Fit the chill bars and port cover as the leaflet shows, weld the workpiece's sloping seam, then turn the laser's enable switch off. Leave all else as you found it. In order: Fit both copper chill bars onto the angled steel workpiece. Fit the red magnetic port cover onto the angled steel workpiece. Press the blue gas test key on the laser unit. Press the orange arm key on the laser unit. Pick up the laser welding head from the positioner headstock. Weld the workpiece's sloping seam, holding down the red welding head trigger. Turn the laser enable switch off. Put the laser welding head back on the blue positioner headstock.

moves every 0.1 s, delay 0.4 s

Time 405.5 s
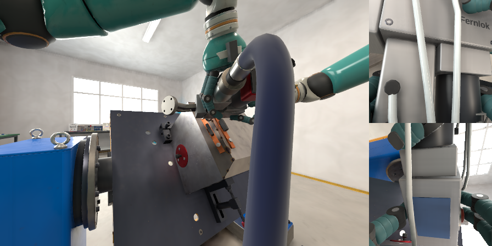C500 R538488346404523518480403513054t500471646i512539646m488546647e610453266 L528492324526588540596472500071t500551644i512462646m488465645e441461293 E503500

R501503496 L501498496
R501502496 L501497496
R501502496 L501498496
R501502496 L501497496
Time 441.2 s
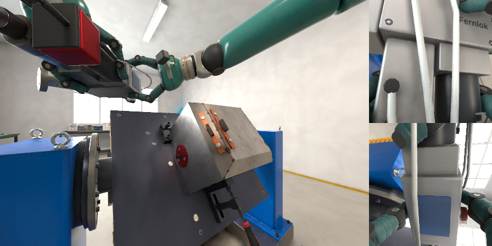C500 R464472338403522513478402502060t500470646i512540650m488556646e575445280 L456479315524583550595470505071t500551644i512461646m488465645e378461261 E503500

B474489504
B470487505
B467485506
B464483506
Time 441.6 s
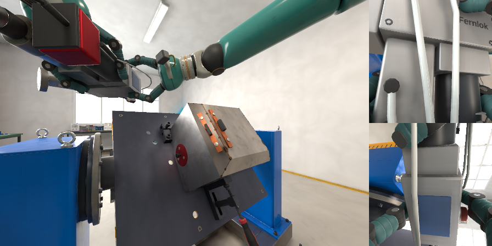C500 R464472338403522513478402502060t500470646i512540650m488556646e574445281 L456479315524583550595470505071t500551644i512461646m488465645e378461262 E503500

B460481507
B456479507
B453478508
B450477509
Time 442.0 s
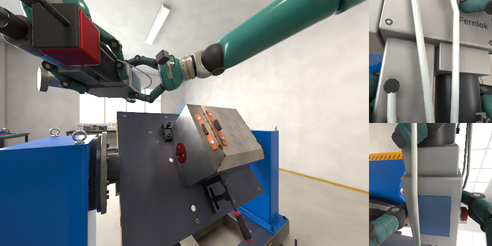C500 R464472338403522513478402502060t500470646i512540650m488556646e574445282 L456479315524583550595470505071t500551644i512461646m488465645e378461263 E503500

B448476509
B445475509
B442473510
B440472511
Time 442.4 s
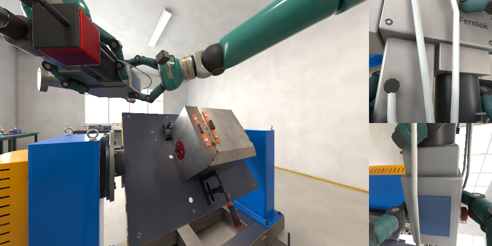C500 R464472338403522513478402502060t500470646i512540650m488556646e574445283 L456479315524583550595470505071t500551644i512461646m488465645e377461264 E503500

B439471511
B437470511
R501500498 B435470511
B434469511
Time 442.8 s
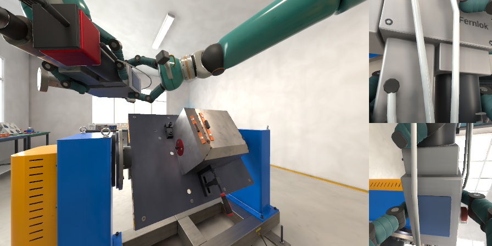C500 R464472338403522513478402502060t500470646i512540650m488556646e574445283 L456479315524583550595470505071t500551644i512461646m488465645e377461265 E503500

B434469511
B433469511
B432468512
B432468512
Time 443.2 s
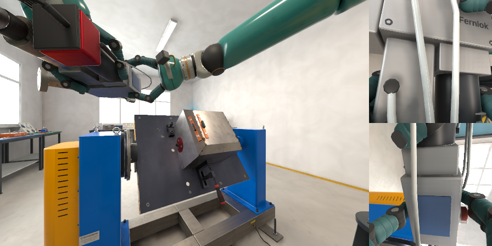C500 R464472338403522513478402502060t500471646i512540650m488556646e573445283 L456479315524583550595470505071t500551644i512461646m488465645e377461265 E503500

B433468512
B433469511
B434469511
B435470511
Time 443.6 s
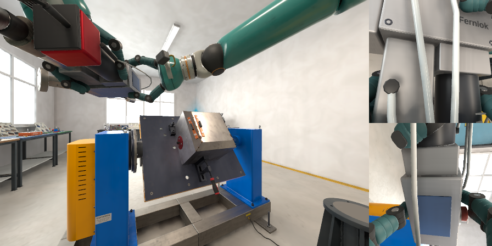C500 R464472338403522513478402502060t500471646i512540650m488556646e573445284 L456479315524583550595469505071t500551644i512461646m488465645e377461265 E503500

B436470511
B437471511
B439471511
B442472510
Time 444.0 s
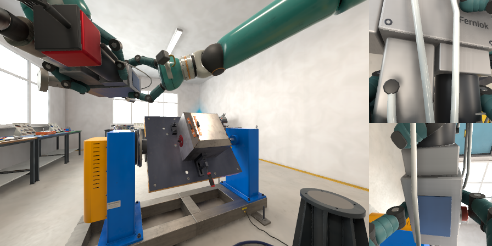C500 R464472338403522513478402501060t500471646i512541650m488556646e573445284 L456479315524583550595469505071t500551644i512461646m488465645e377461265 E503500

B444474510
L500493499500500502500 B446475509
B449476509
B452478508
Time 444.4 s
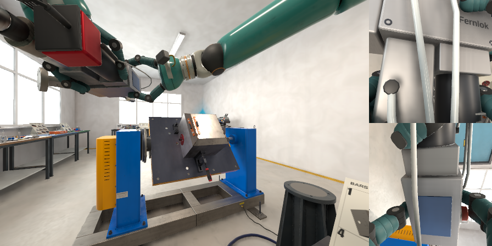C500 R464472338403522513478402501060t500471646i512541650m488556646e573445283 L456479315524583551595469505071t500551644i512461646m488465645e377461265 E503500

L500492498 B455479508
B458481507
B462482507
B465484506
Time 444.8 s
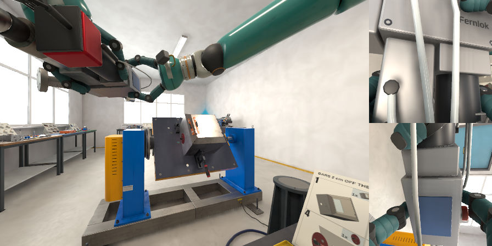C500 R464472338403522513478402501060t500471646i512541650m488556646e574445283 L456479315524583551595469505071t500551644i512461646m488465645e377461264 E503500

B469486505
B473487505
B477489504
B481491503
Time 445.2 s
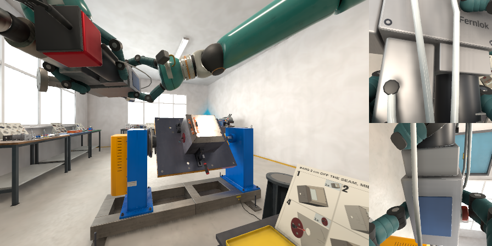C500 R464472338403522513478402501060t500471646i512541650m488556646e574445282 L456479315524583551595469505071t500551644i512461646m488465645e377461263 E503500

B485493502
B489495502
B493497501
hold
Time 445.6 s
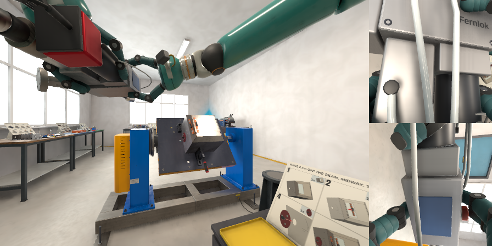C500 R464472338403522513478402501060t500471646i512541650m488556646e574445281 L456479315524583551595469505071t500551644i512461646m488465645e378461262 E503500

B499499500
B499497500
B497494500
B495491500
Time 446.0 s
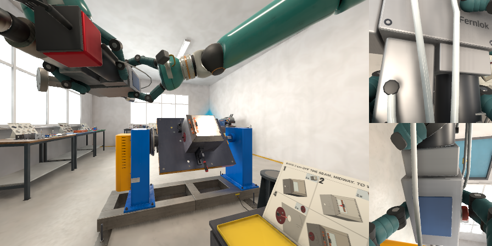C500 R464472338403522513478402501060t500471646i512541650m488556646e574445281 L456479315524583551595469505071t500551644i512461646m488465645e378461261 E503500

B494489500
B493487499
B491485499
B490483499
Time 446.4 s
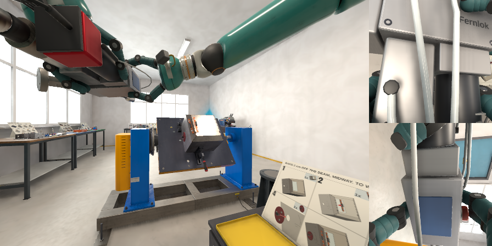C500 R464472338403522513478402502060t500471646i512541650m488556646e574444280 L456479315524583551595469505071t500551644i512461646m488465645e378461261 E503500

B489480499
B489478499
B488476499
B486475499
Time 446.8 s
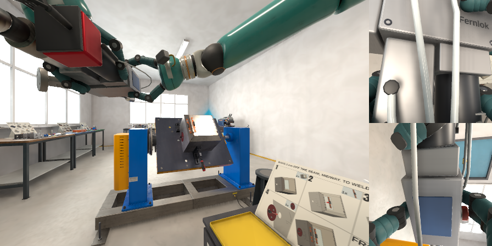C500 R464472338403522513478402502060t500471646i512541650m488556646e574444280 L456479315524583551595469505071t500551644i512461646m488465645e377461261 E503500

B485473499
B484471499
B483470499
B483468499
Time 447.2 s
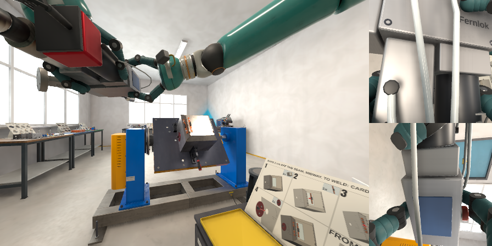C500 R464472338403522513478402502060t500472646i512541650m488556646e573444281 L456479315524583551595469505071t500551644i512461646m488465645e377461261 E503500

B482466499
B481465498
B481465498
B480464498
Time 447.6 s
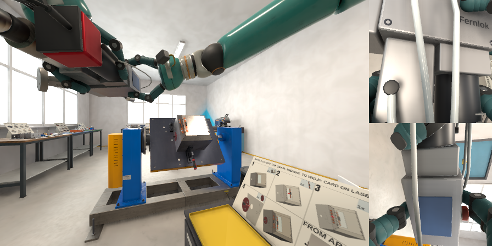C500 R464472338403522513478402501059t500472646i512541650m488556646e573445281 L456479315524583551595469505071t500551644i512461646m488465645e376461262 E503500

B480462499
B479461499
B479461498
B478461498
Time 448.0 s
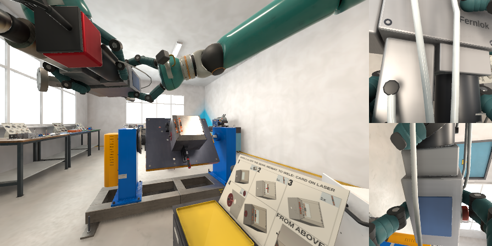C500 R464472338403522513478402501059t500472646i512541650m488556646e572445281 L456479315524583551595469505071t500551644i512461646m488465645e376461262 E503500

B478460498
B478460498
B479460498
B479460499
